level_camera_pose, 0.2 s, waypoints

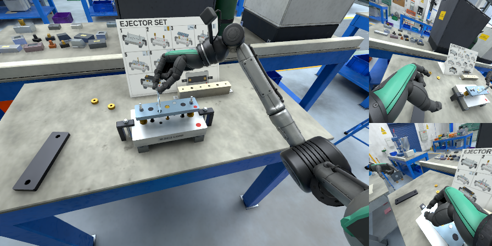R -61 272 386, -53 66 -53, -71 0 71, 2, tips 16 34 124, 16 56 125, 7 45 62, -10 43 56, -22 42 51. L -433 247 272, 79 54 28, 33 0 -94, 54, tips 15 0 124, 15 -93 126, 6 -44 74, -10 -40 66, -22 -39 60. Base. Head -15 39. Camera 478, 3 73 68, 100 -4 0
R485568346447566447429500571002t500500500i500500500m500500500r500500500l500500500 L392562318579554528533500406054t500500500i500500500m500500500r500500500l500500500 B500500500 E500500

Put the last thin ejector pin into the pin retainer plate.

R485569346447566447429500571000t500510497i502490496l501500500 E500499
